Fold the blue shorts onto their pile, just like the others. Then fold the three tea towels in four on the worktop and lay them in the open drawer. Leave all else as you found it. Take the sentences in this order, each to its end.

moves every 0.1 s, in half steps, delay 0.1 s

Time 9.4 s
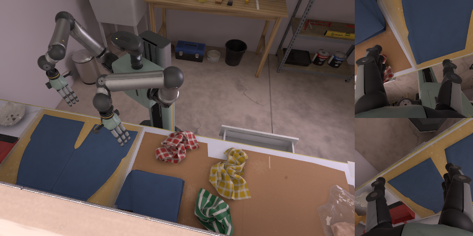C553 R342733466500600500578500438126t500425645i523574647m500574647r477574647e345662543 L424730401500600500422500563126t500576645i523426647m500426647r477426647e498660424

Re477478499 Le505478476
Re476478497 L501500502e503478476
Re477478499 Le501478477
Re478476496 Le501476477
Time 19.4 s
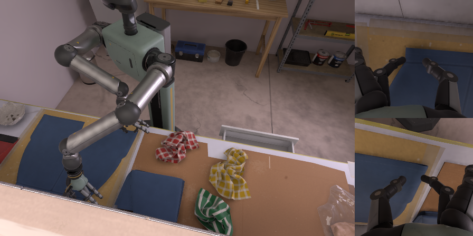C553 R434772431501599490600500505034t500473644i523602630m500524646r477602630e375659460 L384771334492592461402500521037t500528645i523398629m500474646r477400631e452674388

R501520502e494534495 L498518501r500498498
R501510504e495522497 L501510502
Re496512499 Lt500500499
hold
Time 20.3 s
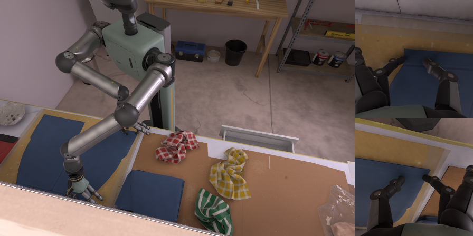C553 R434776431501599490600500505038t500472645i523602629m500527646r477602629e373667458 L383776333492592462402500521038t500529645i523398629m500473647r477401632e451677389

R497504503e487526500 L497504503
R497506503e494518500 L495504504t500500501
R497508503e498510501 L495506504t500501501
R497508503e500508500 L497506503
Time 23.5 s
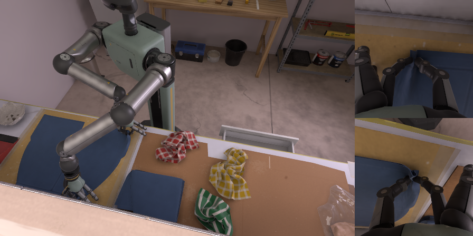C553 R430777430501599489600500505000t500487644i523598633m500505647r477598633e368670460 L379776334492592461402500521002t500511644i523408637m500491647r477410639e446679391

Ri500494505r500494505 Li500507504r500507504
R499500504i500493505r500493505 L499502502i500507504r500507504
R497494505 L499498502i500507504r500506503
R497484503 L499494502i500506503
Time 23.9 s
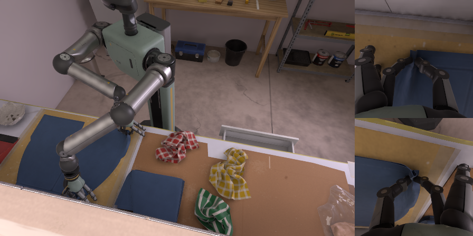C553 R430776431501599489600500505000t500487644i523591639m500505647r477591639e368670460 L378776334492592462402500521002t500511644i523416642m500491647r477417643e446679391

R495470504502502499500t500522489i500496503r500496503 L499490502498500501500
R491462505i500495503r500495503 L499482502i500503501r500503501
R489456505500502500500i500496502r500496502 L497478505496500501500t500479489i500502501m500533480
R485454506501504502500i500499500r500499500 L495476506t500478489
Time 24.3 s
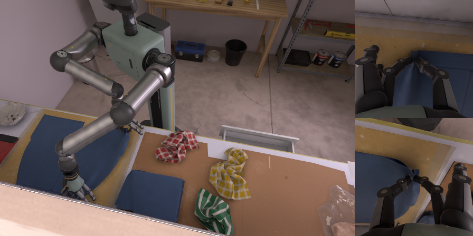C553 R428769431501600490600499504000t500487644i523585642m500505647r477585642e365665461 L378773334492591460402500521002t500511645i523422645m500491647r477422645e446677391

R483454507502504501500i500499501r500499501 L495478504496500501500m500534479
R481454508502504499500i500497502r500497502 L495480504m500534478
R479454506501504498500i500497501r500497501 L493480504496500499500t500477488m500535478
R477454507503504497500i500502499r500502499 L491478505494500500500m500536477
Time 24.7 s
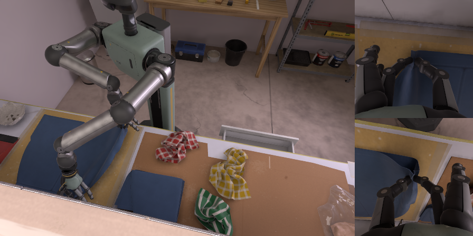C553 R424759432501600491600499501000t500487644i523583644m500505647r477583644e360660465 L377769334492590458402501521002t500511645i523422645m500491647r477422645e446675391

R473456508503504495500i500501499r500501499 L492480507493500498500t500476487
R472456510503504495500i500499500r500499500 L492482507493500498500m500537476
R465456510503504495500i500500499r500500499e462474528 L487480506491500498500
R464456511503504495500i500498501r500498501 L485480506491500496500
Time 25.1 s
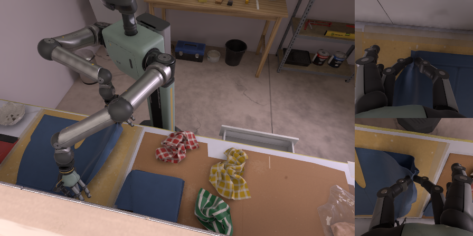C553 R418750433504600493600496498000t500487644i523583643m500505647r477583643e354656469 L375766335493588454402503521002t500511645i523422645m500491647r477422645e445673392

R462458511503506495500i500496502r500496502 L483480507493500496500
R460460512503506495500e468462539 L483482507493500498500
R464464511503504497500e476456538 L485482505493502498500
R469470509503502497500e478474531 L491486505493502498500
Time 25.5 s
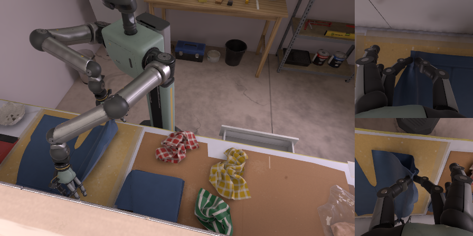C553 R410741435507600495600492494000t500487644i523580644m500505647r477580644e346649476 L371762336494586449402506521002t500511645i523422645m500491648r477422645e441671394

R479478508501502498500i500498500r500498500 L493490504496500499500
R487486506 L495494504
R495494504i500499500r500499500
hold
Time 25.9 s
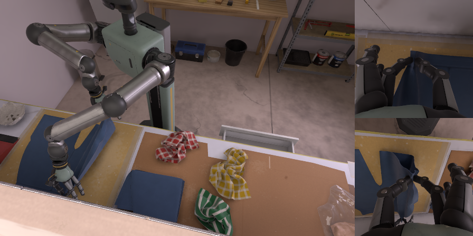C553 R405737436509600495599491493000t500487644i523577645m500505647r477577645e342645482 L369760336495585447402507521002t500511645i523422645m500491648r477422645e438671396

hold
hold
hold
hold
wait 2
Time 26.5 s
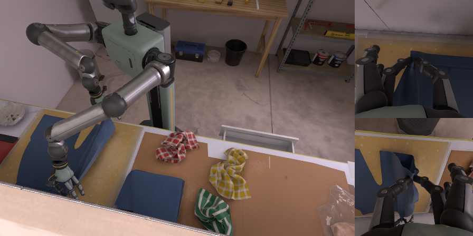C553 R406737436509600496599491493000t500487644i523578645m500505647r477578645e342645482 L369761336495585447402507521002t500511645i523422645m500491648r477422645e439671396

hold
B501498500
B505490500
B511478500
R491500505 B517467500
B522457500
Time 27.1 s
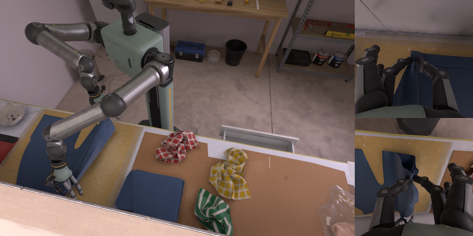C553 R400737437508600496599492493000t500487644i523578645m500505647r477578645e333645484 L364760337494585447402506521002t500511645i523422645m500491648r477422645e429671398

B525450499
B527446499
B528445500
B526448500
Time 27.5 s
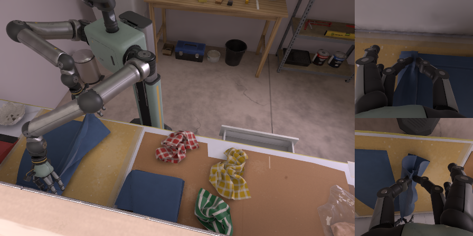C553 R377737442509600496599491493000t500487644i523578645m500505647r477578645e314645488 L341761342495585447403507521002t500511645i523422645m500491647r477422645e410671402

B524452500
B520459500
B516469500
B510480499
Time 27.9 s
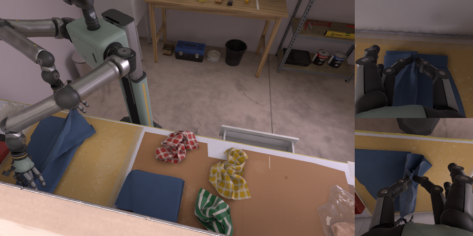C553 R353737447509600495599491493000t500487644i523578645m500505647r477578645e291645493 L317761347495585447402507521002t500511645i523422645m500491648r477422645e387671407

B505491500
hold
hold
hold
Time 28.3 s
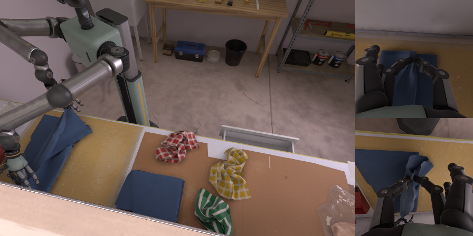C553 R348737448509600495599491493000t500487644i523578645m500505647r477578645e285645494 L312760349495585447402507521002t500511645i523422645m500491648r477422645e381670408

hold
hold
hold
hold
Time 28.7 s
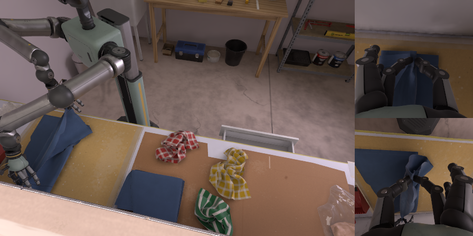C553 R348737448509600496599491493000t500487644i523578645m500505647r477578645e285645494 L312761348495585447402507521002t500511645i523422645m500491648r477422645e381671408

hold
hold
hold
hold
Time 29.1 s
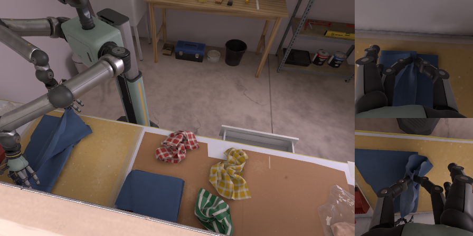C553 R348737448509600496599491493000t500487644i523578645m500505647r477578645e285645494 L312761348495585447402507521002t500511645i523422645m500491648r477422645e381671408

hold
L501498504
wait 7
R493496504499500498500
R483492507501502496500 L501498502
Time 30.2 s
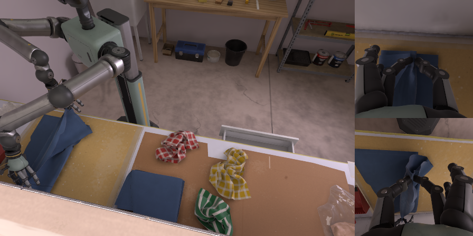C553 R348737448509600496599491493000t500487644i523578645m500505647r477578645e285645494 L312761348495585447402507521002t500511645i523422645m500491648r477422645e381671408

R474490510501502496500
R466488512500502494500 L499498502498500499500
R458488514502504491500 L499500502e488518503
R452488514501504489500 L499500502498500499500e492520502
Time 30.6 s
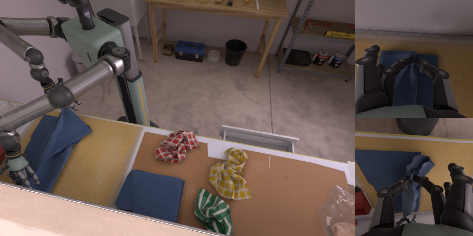C553 R341735450513599496599487491000t500487644i523578645m500505647r477578645e276646502 L312761348495584446403508521002t500511645i523422645m500491648r477422645e381672408

R448492515501504489500 L499500502497500497500e490516507
R448494515501504489500 L499502502
R450496515502504487500 L497502503
R450500515502506487500 L497502503498500499500
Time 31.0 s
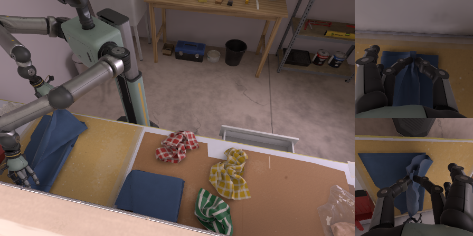C553 R330734452521598496597478488000t500487644i523578645m500505647r477578645e267649513 L311762348496584446403509521002t500511645i523422645m500491647r477422645e379674409

R452506514500506487500 L497504503497500497500
R453514516498506486500 L499506502497500497500
R453528516497508484500 L499506502497500497500
R455540515495508485500e469540551 L497508503
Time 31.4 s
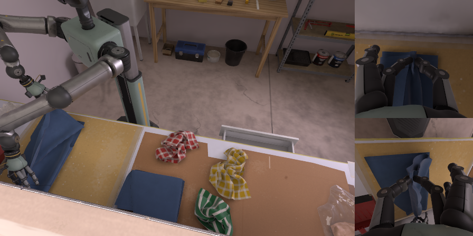C553 R321736454530595495594469485000t500487644i523578645m500505647r477578645e260654522 L310763349498583444403511521002t500511645i523422645m500491647r477422645e377675410

R458548514495508485500 L495512504499500496500
R462550511497508484500 L497512503497502497500
R464552511497508484500 L496512501497502497500
R467548510496508487500 L496512501497500497500
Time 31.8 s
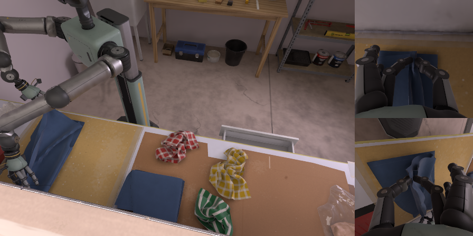C553 R310747457543590490587456480000t500487644i523578645m500505647r477578645e253666535 L308766349500582443403515521002t500511645i523422645m500491647r477422645e373678413

R470550511496508487500 L497512503497500497500
R474550510496508487500 L499510502497500497500
R477550507497510488500 L499512502497500497500e478534519
R479550506497510488500 L498514501497500497500e477538521
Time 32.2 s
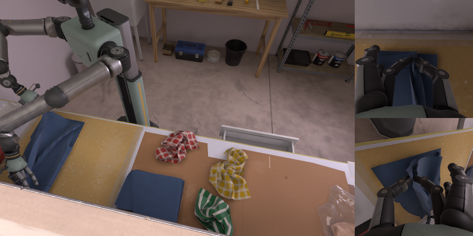C553 R304757459551585485582447477000t500488644i523578645m500505647r477578645e251673540 L307768350502581442404517521002t500511645i523422645m500491647r477422645e370681416

R485544506497508490500 L500512500499500496500
R489536505498506492500 L501508502
R495526504498504494500 L502506501498500499500
R499518502499502496500 L502504501
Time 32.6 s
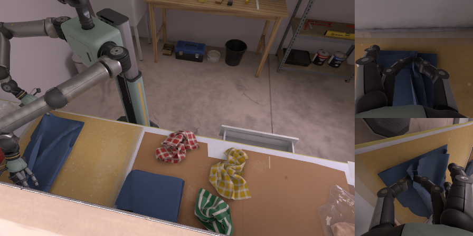C553 R300766459556580480576440473000t500488644i523578645m500505647r477578645e250680545 L306771350504581441404520520002t500511645i523422645m500491647r477422645e367686419

R501510502499502498500 L504502499
hold
R504498499500500500500
Re499496490
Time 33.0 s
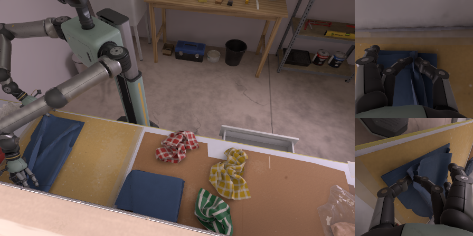C553 R299769460558579479574438473000t500488644i523578645m500505647r477578645e250682546 L305772350505580440404521520002t500511645i523422645m500491647r477422645e366687421

R504498501
hold
hold
hold
R500500500 L504498501
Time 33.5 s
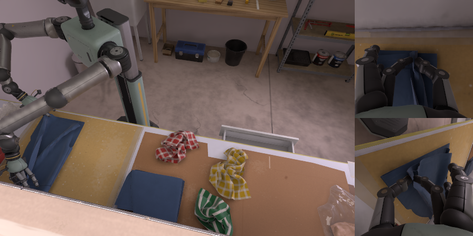C553 R299769460558579479574438473000t500488644i523578645m500505647r477578645e250682546 L305772350505580440404521520002t500511645i523422645m500491647r477422645e366687421

R498504501 L502500501
R499508502 L501502502
R497508503 L501504502
R494508502 L501504502
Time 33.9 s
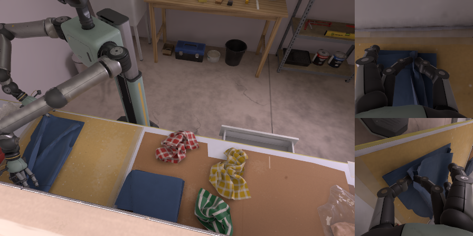C553 R298770460558579479574438473000t500488644i523578645m500505647r477578645e250682546 L305773350505580440404521520002t500511645i523422645m500491647r477422645e365688421

R496508501 L502504501
R499508502 L504504501
R499506502 L504502501
R501504502 L504500501
